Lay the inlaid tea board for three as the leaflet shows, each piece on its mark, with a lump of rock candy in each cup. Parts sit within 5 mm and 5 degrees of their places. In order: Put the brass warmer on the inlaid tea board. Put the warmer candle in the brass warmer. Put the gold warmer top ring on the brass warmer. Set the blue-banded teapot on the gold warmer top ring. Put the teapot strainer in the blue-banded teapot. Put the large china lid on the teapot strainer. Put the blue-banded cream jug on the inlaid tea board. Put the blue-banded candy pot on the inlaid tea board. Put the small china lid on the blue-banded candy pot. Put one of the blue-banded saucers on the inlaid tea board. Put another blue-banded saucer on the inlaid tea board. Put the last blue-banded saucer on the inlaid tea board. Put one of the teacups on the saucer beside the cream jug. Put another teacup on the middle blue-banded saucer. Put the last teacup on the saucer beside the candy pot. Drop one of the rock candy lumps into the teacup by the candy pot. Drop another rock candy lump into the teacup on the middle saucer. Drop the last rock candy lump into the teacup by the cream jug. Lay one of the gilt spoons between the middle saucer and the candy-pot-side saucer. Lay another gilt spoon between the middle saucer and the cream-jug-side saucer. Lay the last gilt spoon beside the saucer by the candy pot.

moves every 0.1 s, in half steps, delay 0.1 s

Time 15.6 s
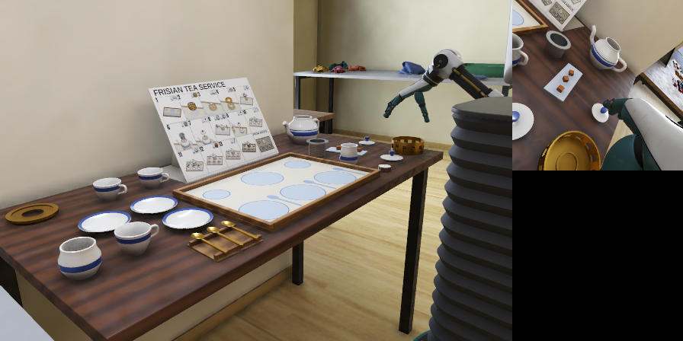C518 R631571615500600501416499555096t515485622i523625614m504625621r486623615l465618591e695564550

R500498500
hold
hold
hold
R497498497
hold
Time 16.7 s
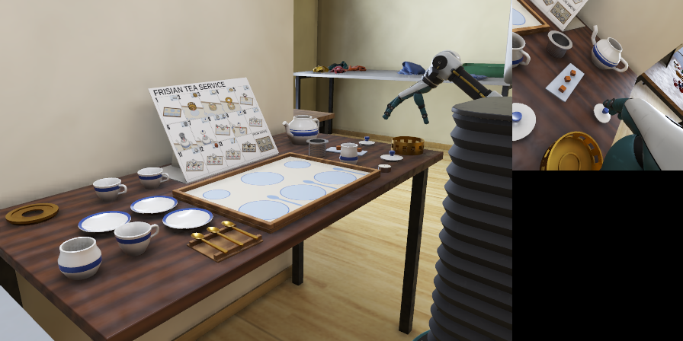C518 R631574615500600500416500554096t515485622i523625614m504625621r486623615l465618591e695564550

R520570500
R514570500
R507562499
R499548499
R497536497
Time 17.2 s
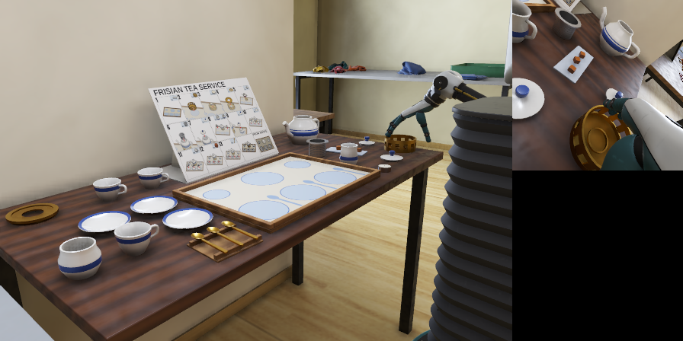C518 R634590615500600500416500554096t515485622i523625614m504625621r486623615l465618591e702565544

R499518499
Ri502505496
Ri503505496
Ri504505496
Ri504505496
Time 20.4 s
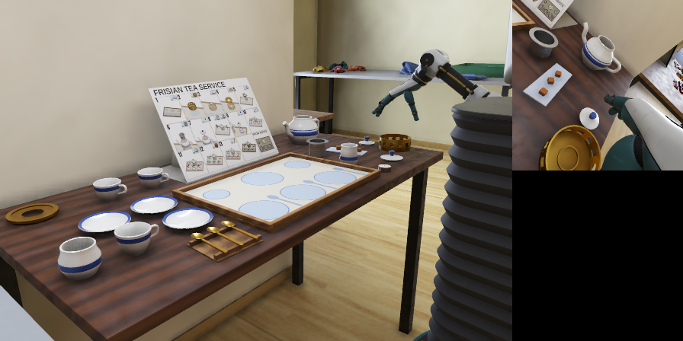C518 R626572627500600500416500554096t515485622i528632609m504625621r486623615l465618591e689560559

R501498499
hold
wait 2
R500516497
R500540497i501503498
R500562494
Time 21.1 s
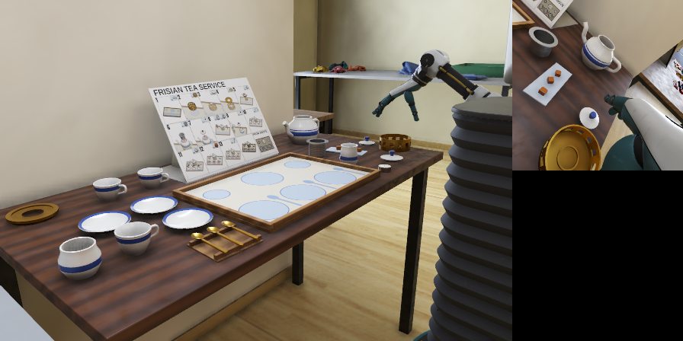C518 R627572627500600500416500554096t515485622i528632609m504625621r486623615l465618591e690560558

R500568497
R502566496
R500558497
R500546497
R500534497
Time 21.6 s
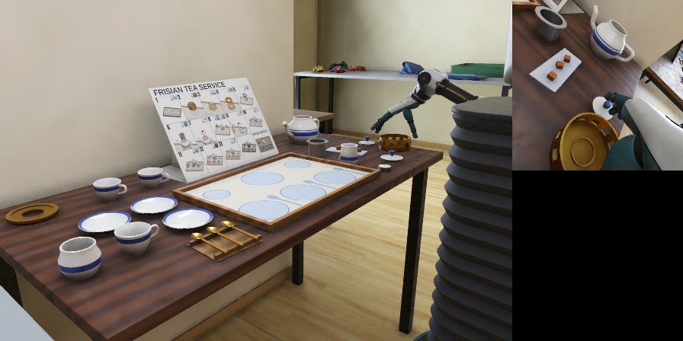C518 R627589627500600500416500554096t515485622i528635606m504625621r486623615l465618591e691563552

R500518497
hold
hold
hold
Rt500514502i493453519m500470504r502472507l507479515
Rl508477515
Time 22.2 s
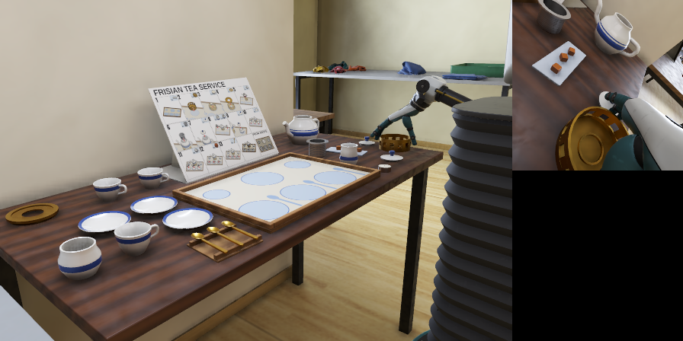C518 R627594627500600500416500554096t515485622i528635606m504625621r486623615l465618591e691564551

Rt500516502i494462512r501478504
Rt500514505i497488504m501496502r500499500l502494503
Rt500531508i498486504m501496502r501499500
Rt500544505i498479504m501492501r501497501
Rt501549503i498474504m501489501r501496501
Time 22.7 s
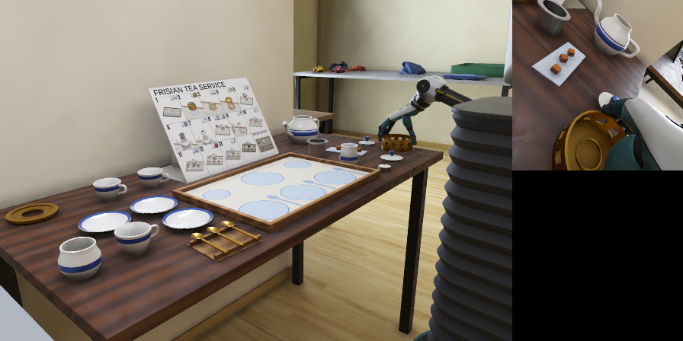C518 R627593627499600500416499554096t515486622i523607622m503608625r487602621l472597606e691564551

Rt501545502i498474504r501496501
Rr501496501
Rt500544502
hold
R497496500
R497484500
R497466500
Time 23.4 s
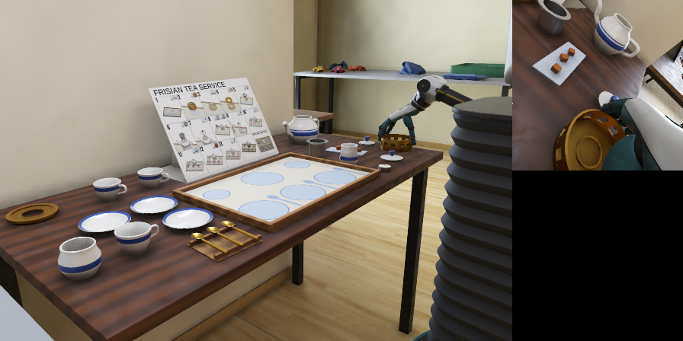C518 R627593627499600500416499554096t515489623i523608622m503609625r487604621l472597606e691564551

R497438503501504499500
R494416506501508499500
R485402517500512500500
R474400533500514500500i498475505r501496501l499500500
R459416556501516501500
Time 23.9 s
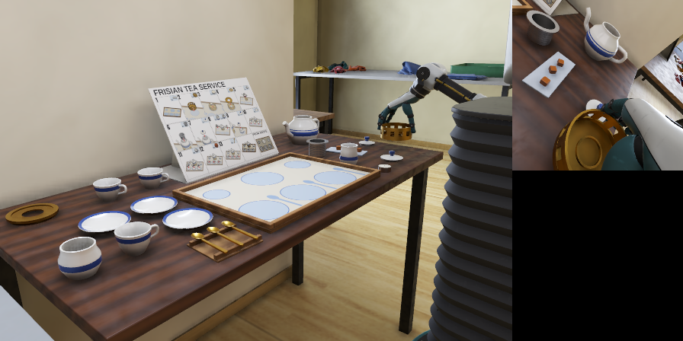C518 R626580628500600500418500558096t515489623i523608622m503609625r487604621l472597606e688562555

R449440571500516500500
R440466582500516500500
R437480585501514499500
R442490581503514500500
R447490575503514500500
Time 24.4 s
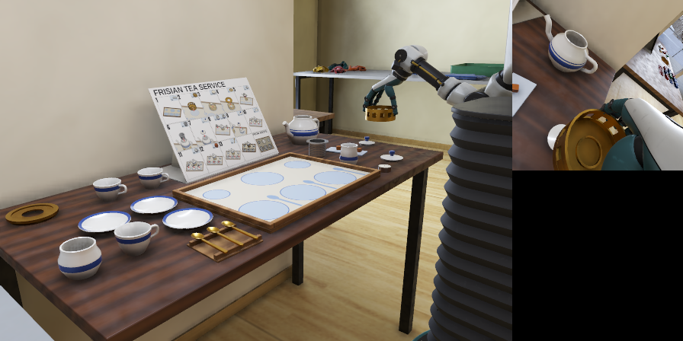C518 R614568646500600499426501568096t515489623i524609622m503610625r487604621l472596607e669551568

R453492564503512500500t499544502i499475505r501496501
R462494553503510500500
R475494532
Rm501486502r501496501l500499500
hold
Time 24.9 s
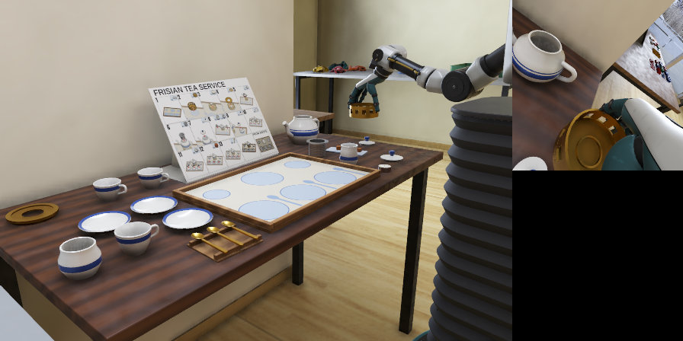C518 R603568661500600499433501574096t514490623i524609622m503610625r487605621l472596606e656537575

hold
hold
B500502500
B499506501
Rt501545502i498476505l500501500 B498513501
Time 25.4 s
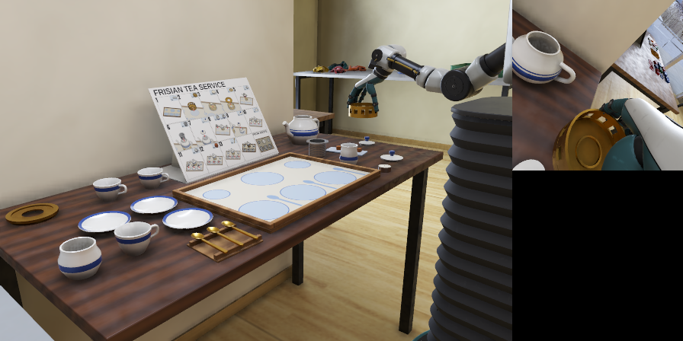C518 R603568661500600500433500574096t514490623i524609622m504610625r487605621l472595607e656537575

B497521502
B496529502
Rr500496501l500499501 B495535503
B494542504
Rl500497501 B493548504
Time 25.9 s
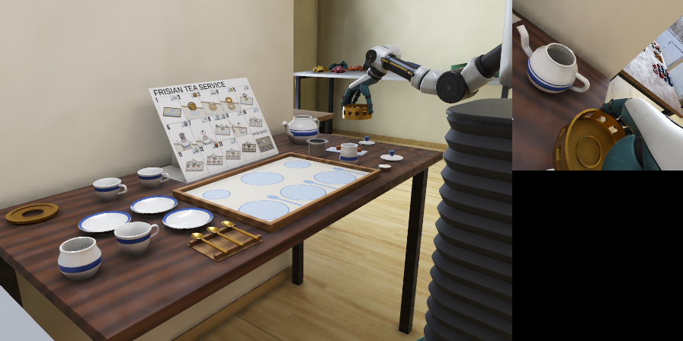C518 R594568652500600500432500574096t514490623i524609622m504610625r487605621l472597606e648538566

Rl500498501 B492553504
Rl500499500 B491558505
B491562506
Ri498476505l500498501 B490566506
B490569506
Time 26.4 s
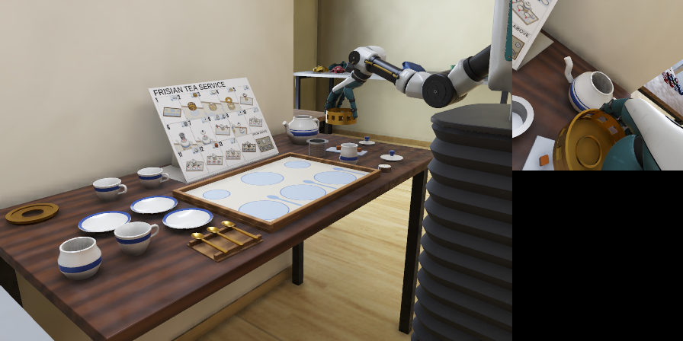C518 R577568632500600500431500573096t514490623i524609622m504610625r487605621l472596607e629538544

Rl500501500 B489572506
B490573506
B489573506
B489573507
Rt501545501m500485501r501497501l501499500 B489572507
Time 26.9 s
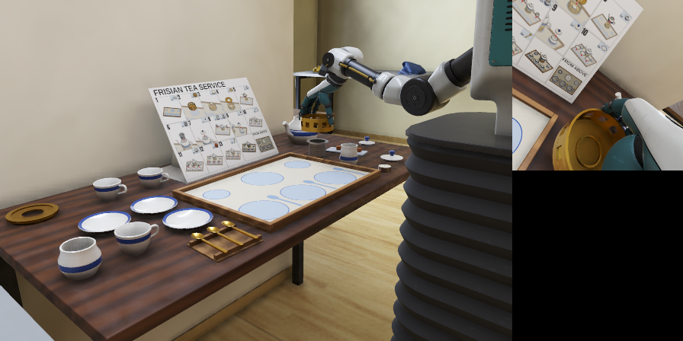C518 R548568598500600500430500571096t514490623i524609622m504610625r487605621l471596607e605537515

B490570506
B490566505
B490564506
B491560506
B492556505
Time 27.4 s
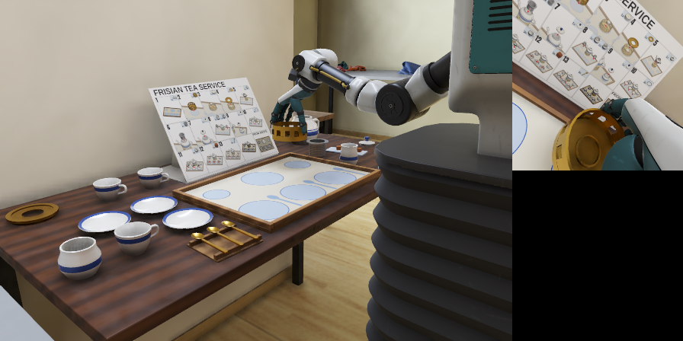C518 R523568569500600500428500569096t515491624i524610622m504610625r487605621l472594607e582537487

B493550504
B494544504
B495537503
B495531502
B496523502
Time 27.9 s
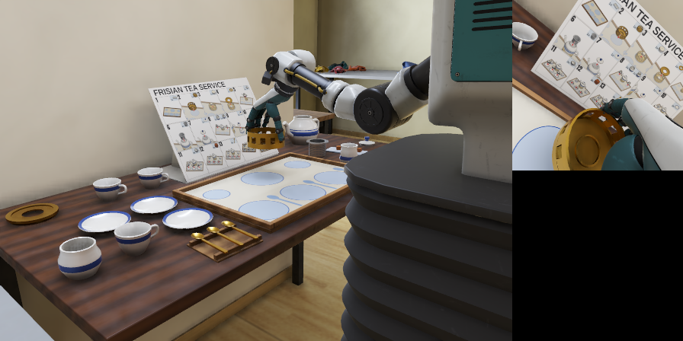C518 R506568547500600500427500568096t515491624i524610622m504610625r487605621l472594607e566537466

Ri499477505r500497501l502502499 B498516502
B499509501
hold
Rt500545501r500497501l501500500
hold
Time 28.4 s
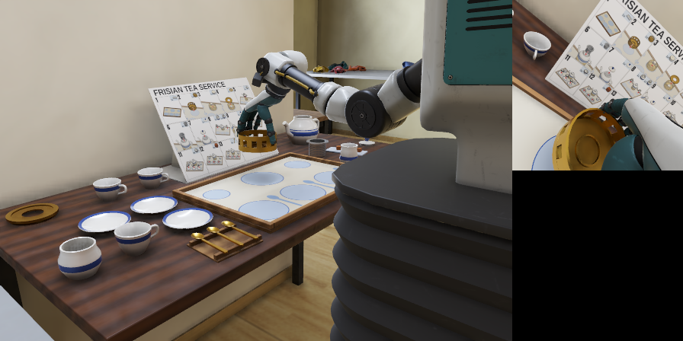C518 R501568540500600500427500568096t515491624i524610621m504611625r487605622l473595607e562537460

hold
Rm500484502r500498500l500498501
hold
hold
hold
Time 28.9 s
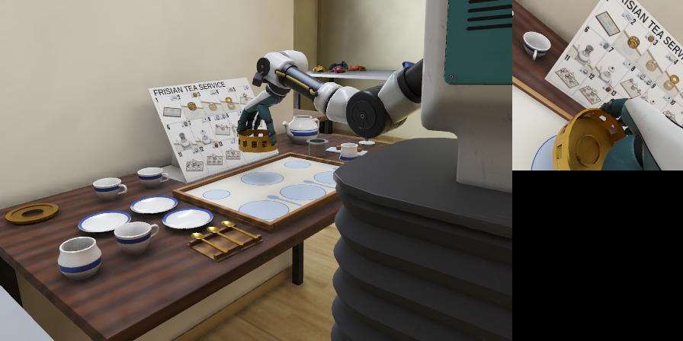C518 R501568540500600500427500568096t515491624i525610621m504611625r487606621l472596607e561537460

R504516496t501545501i498477505r501497501
R509540495
R512564492
R511568495
R511568495
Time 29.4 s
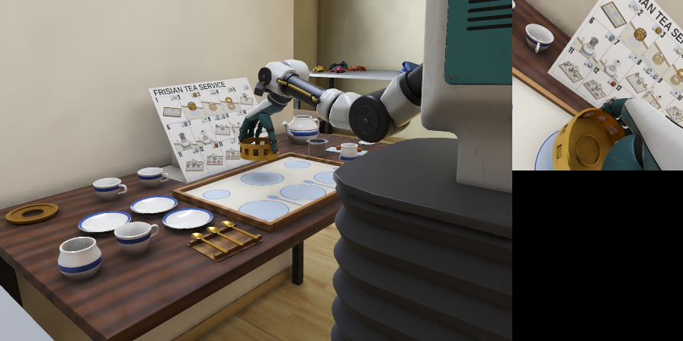C518 R502575540500600500427500568096t515491624i524610621m503611625r487606621l472596607e563540458

R509558495
R506542494
R503530494
R502512496
R500502497
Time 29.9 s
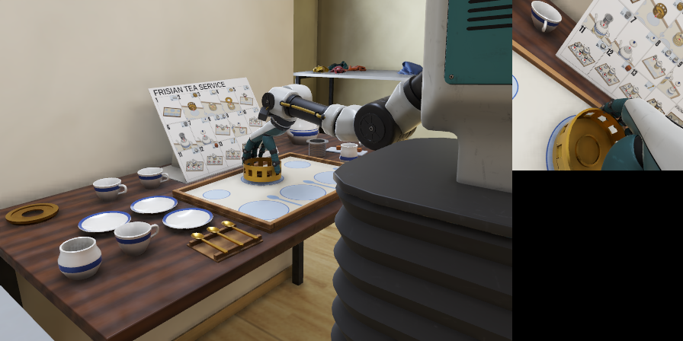C518 R504590540500600500427500568096t515491624i524610621m503611625r487606621l472596607e565543457

hold
hold
Rt499517503i500498500m500509498r499508497l500506497
Rt499484494i502505497m500514495r498514495l499506497
Rt498481493i503505497m500514495r497514495l498504498
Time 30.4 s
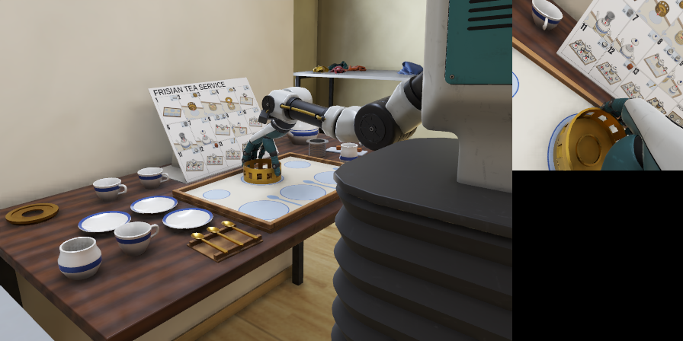C518 R504591540500600500427500568096t514493624i525613620m503615624r486610620l471599605e565543456

Rt499480491i502506496m500512495r498513494l497504498
R502498496t499486492i501511494m500504499r500506497l498504498
Rt500492496i498508496m500499502r501502499l499504497
Rt501500500i497502499m501497502l500504497
Rt501504502i497500501l499504497
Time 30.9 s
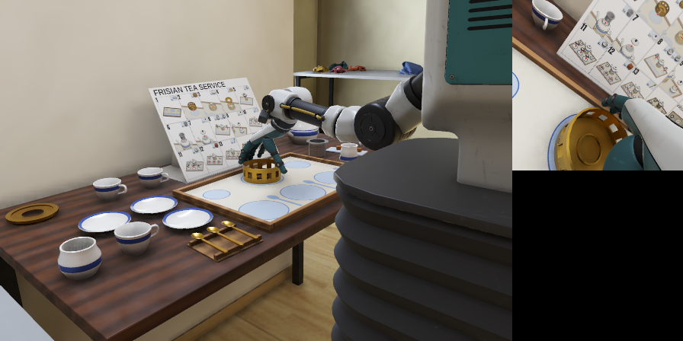C518 R504591540500600500427500568096t513472616i526624613m503627620r485624614l469602603e565543457

Rt500502501i498499501l499504497
Ri499500501l499504497
Ri500502499l499504497
hold
Rl499504497
R500486497i500501499l499504497
R500468497
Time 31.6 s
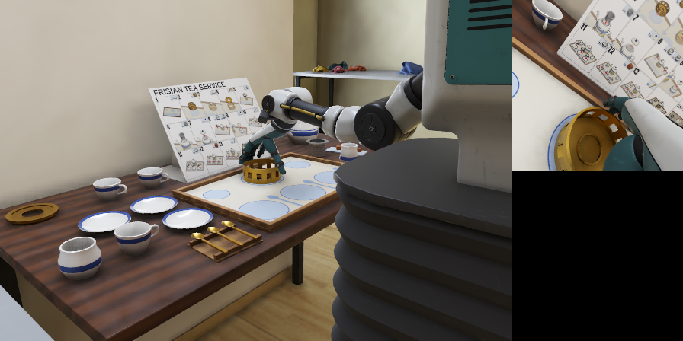C518 R504591540500600500427500568096t514475617i524626614m504626621r485624615l469604602e565543457

R501450499l499504497
R501444499l499504497
R500452497
Rl499504497
Rl499504497
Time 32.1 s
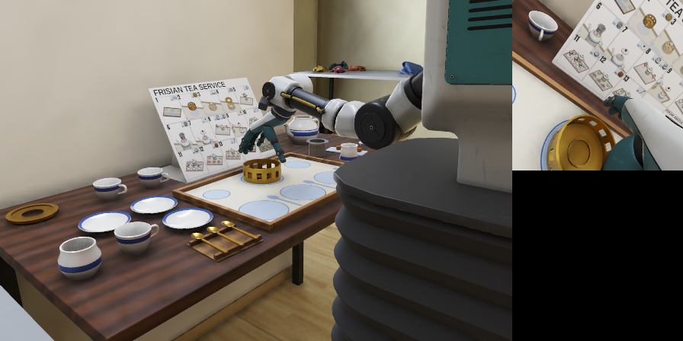C518 R504581540500600500427500568096t514475617i524626613m504626621r485624615l469605602e565542457

hold
Rl499504497
Rl499503498
Rt501502501i500497503m500498501r501498501
Rt501505503i500494505m501494503r501480506l500498501
Rt501510505i500489507m501487504r502438498l504467506
Rt501511504i500486507m502486503r504421464l510437488
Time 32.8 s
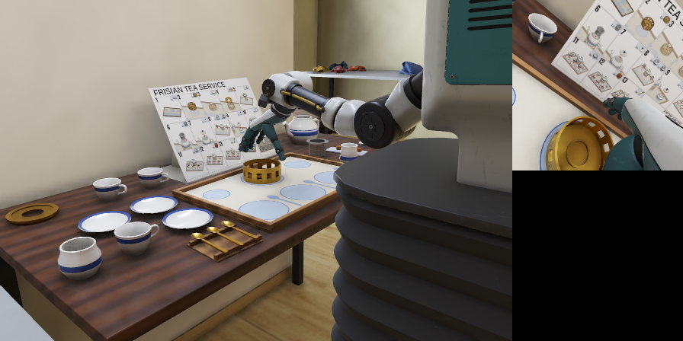C518 R504581540500600500427500568096t514477618i524624615m504623622r486618617l469606601e565542457

Ri500487506m501488502r504444450l509441461
Rt500504502i500491504m501493501r502479459l503468455
Ri500498501l502494471
Rr500499493
R501492499t500506502i500494501m500494500r500500495l501500497
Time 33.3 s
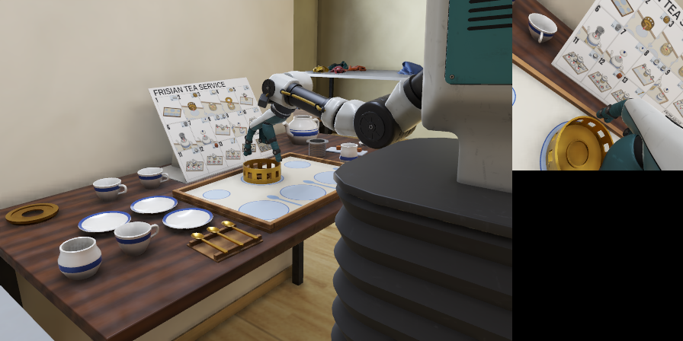C518 R504581540500600500427500568096t515487623i524605625m506607625r490540571l478539563e565542457

R514480500t500514502i500488501m500488500
R534468506t500514501i500487500l500500499
R565474513500502500500t500510500i500489500m500489500
R589486518500504500500t500508499i500489500m500488500
R607496522t500505500i500495500m500488500
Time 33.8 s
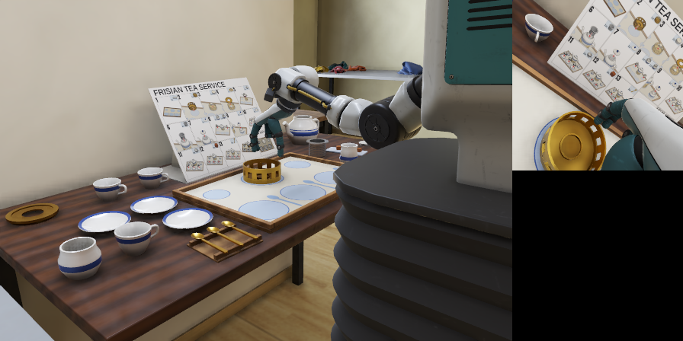C518 R510577541500600500427500568075t515502625i523591625m506594626r490540566l479539560e570544459

R611496524500502500500t500505500i500496500m500495500
R611496524500502500500t500505500i500498500m500497500
R613496522500504500500t500507500i500496500m500498499
R613496522t500503500i500498500m500499500
R614494524t500507500i500496500m500496500
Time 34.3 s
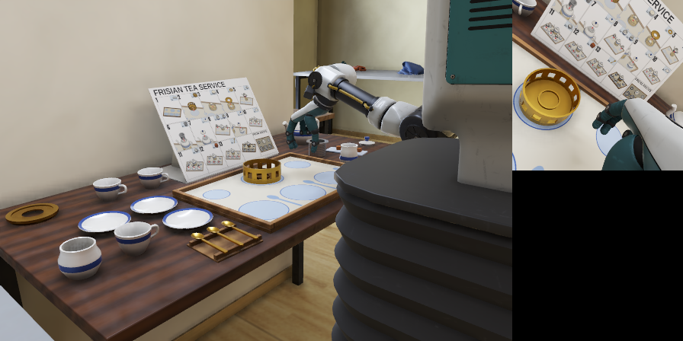C518 R536577547500600500429500570057t515511624i523583625m506583625r490540566l479539559e593547463

R614496524500502500500t500499500i500501500m500500501
R611494524500504500500
R613496522m500502500
R613494522500504500500
R613498522
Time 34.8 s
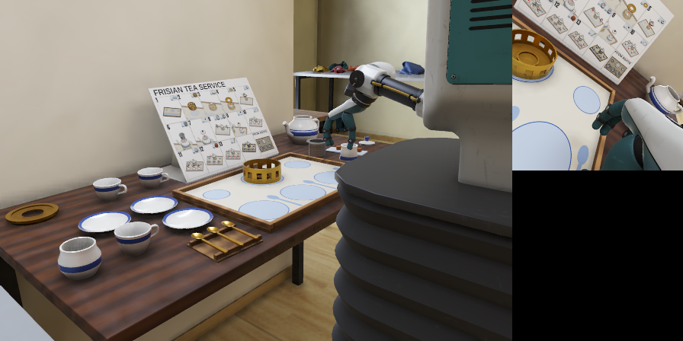C518 R563577553500600500430500572055t515512625i523582625m506582626r490540566l478539559e619541467

R611498524500504500500
R607502522
R599506519
R580514515500502500500
R561520511
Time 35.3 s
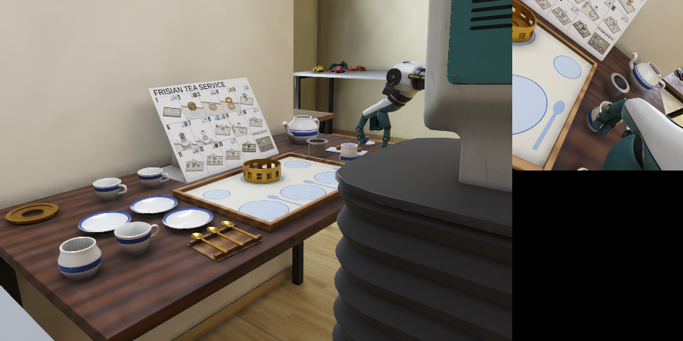C518 R590578559500600500432500573056t515512625i523582625m506583626r490540566l478539559e639528468

R534516504
R514506500
hold
hold
R499496496
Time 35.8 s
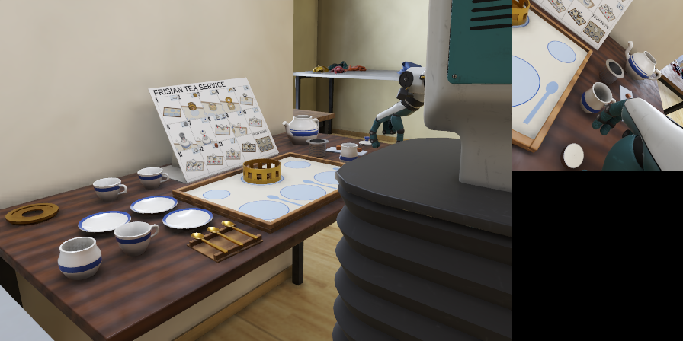C518 R598581561500600500432500574056t515512625i523582625m506583626r490540566l478539559e641525468

R499508496
R499532496
R497552494
R496560496
R497554497
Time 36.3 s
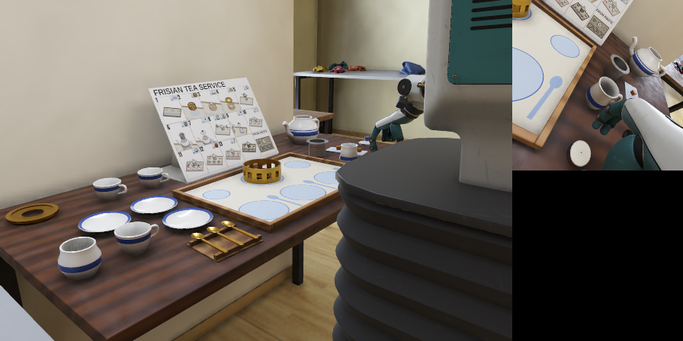C518 R598588561500600500433500574056t515512625i523582625m506583626r490540566l478539559e639529468

R499544496
R500526497
R500512497
hold
hold
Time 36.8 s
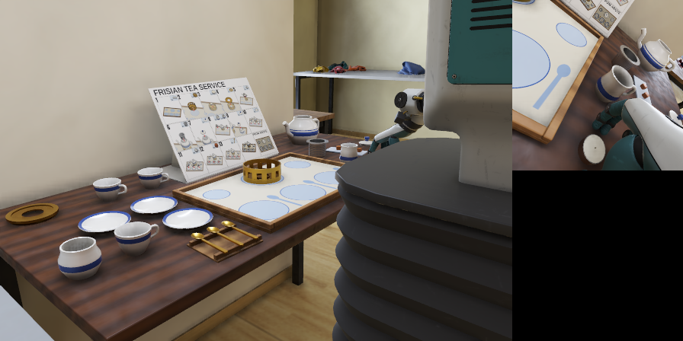C518 R598597561500600500432500574056t515512625i523582625m506583626r490540566l478539559e633534467

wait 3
R499494496
hold
R500494497
R500494497
hold
hold
Rt500505500i500495500m500495500
hold
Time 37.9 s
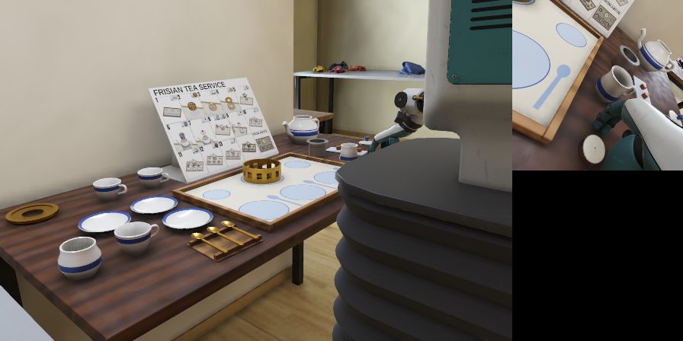C518 R597597561500600500433500574056t515512625i523582625m506582626r490540566l478539559e633534467

Rt500505500i500495500m500495500
Rt500504500i500495500m500495500
Rt500504500i500495500m500494500
Rt500504500i500495500m500494500
Rt500504500i500495500m500494500
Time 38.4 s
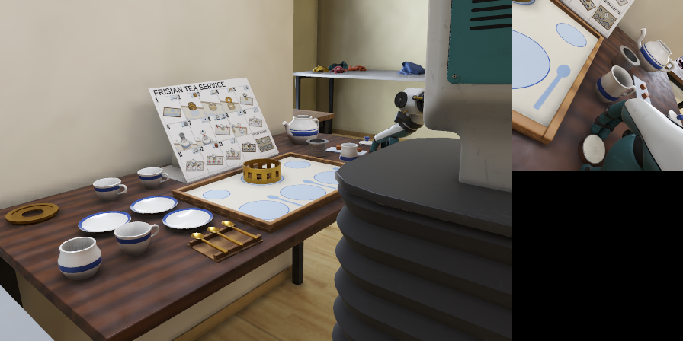C518 R597597561500600500432500574040t515519625i523574625m506573626r490540566l478539559e633534467

Rt500504500i500495500m500494500
Rt500505500i500495500m500494500
Rt500500499i500495500m500500499
Rt500504499i500499500m500498499
Rt500510498i500498499m500496498r500501498l500500499
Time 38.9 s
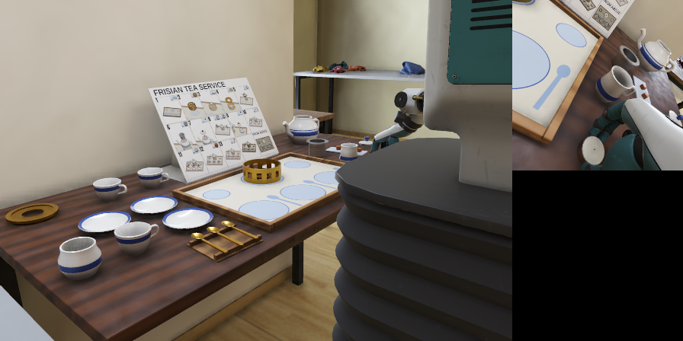C518 R597597561500600500432500574034t515520625i524568626m506569626r490540566l478539559e633534467

Rt501513498i500497499m500494499r500500497l501500497
Rt501510499m500495499
Rr500500497l501501497
R500492497i499496499m500494498r500500497
R500478497t500509498l501501498
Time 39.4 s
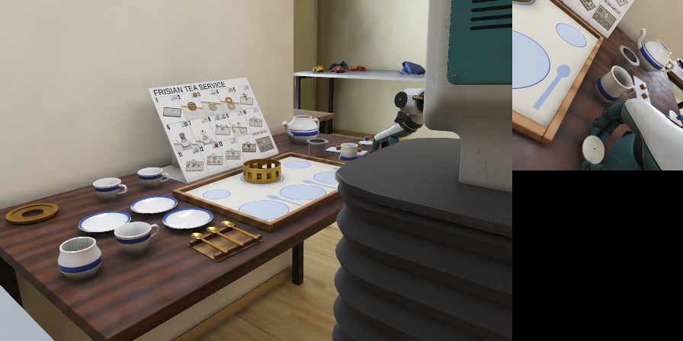C518 R597597561500600500433500574032t516522625i524569626m506569626r490540562l479540556e633534467

R499460496i499495499r500501497l500500498
R493434496500502500500t500510498l500500498
R483418491500504500500r500501497l500500498
R456414489500504500500l500501498
R428428480500504500500t501511498r500501498
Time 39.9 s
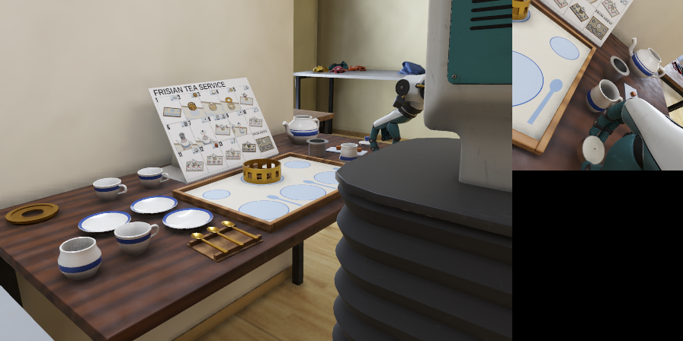C518 R595584560500600500434500575032t515522624i524568625m506568626r490541558l478540553e639529467

R401454478500506500500t501512498i499495499m500493498l500501499
R387476475500506500500r500501499l500501499
R382492475499506501500r500501499
R383496473500504500500
R383496473500504500500
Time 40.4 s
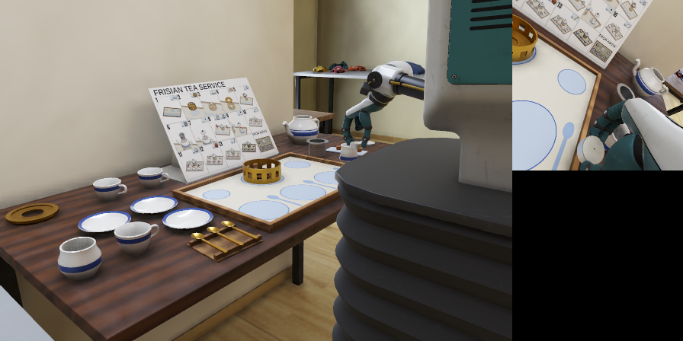C518 R571577555500600500437500578032t516522625i523569625m507568626r490542556l478542551e628537467

R382496472500504500500
R382496472500506500500
R383498473
R386498473501504499500
R383496473501504499500
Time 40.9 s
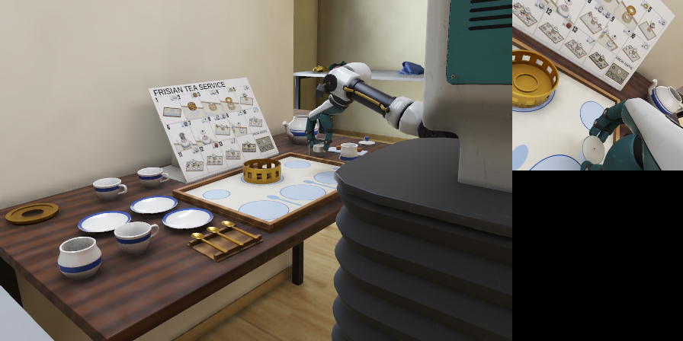C518 R546577550500600500440500580032t516522625i523569626m507568626r490542556l478542551e600547464

R383496470500506500500
R386496473500506500500
R392496473500506500500
R397496476
R410496478503504500500
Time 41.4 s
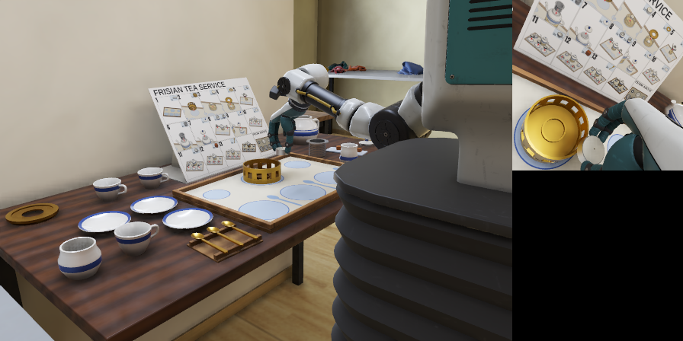C518 R516577544500600499444501583032t516522625i523569626m507568626r490542556l478542551e573546459

R428496483
R458496488
hold
hold
R501496499
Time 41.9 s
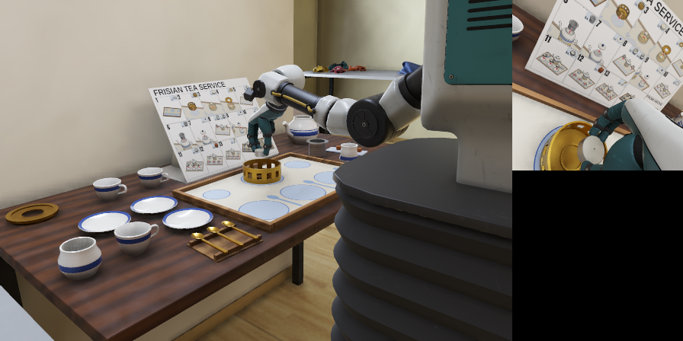C518 R503577541500600500445500583032t516522625i523569626m507568626r490542556l478542551e561541456

hold
hold
R500520500
R501546501
R501564501
R500560500
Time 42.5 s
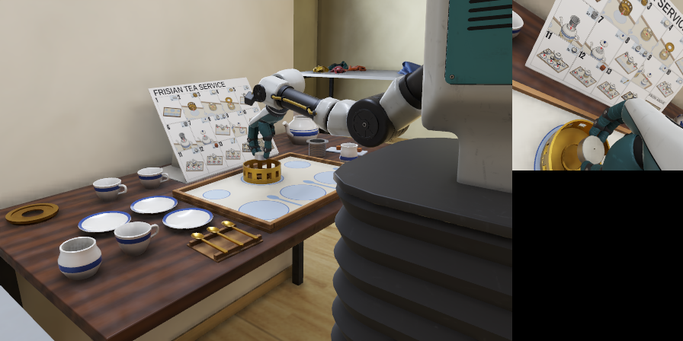C518 R503579541500600500445500583032t516522625i523569626m507568626r490542556l478542551e561541456

R500548497
R499534496t499512498m499494498r500501500
R500518497
hold
hold
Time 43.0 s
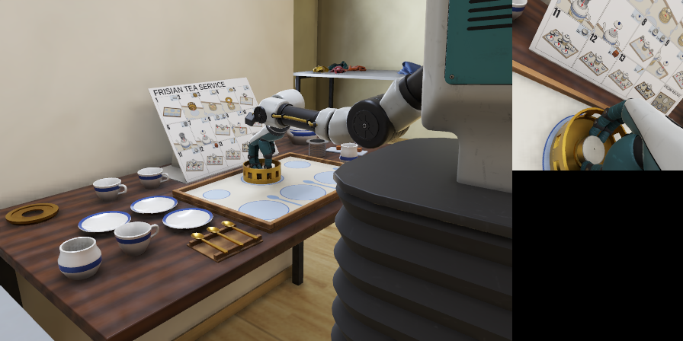C518 R503593542500600500445500583031t515522625i523568625m506568626r490543556l478542551e561542455

Rt500509498i500496499m500495498
Rt500503500i500499500m500498500
Rt500499500i500501500m500501500
R500496497t500497500i500504500m500504500
Rt500497500i500504500m500504500
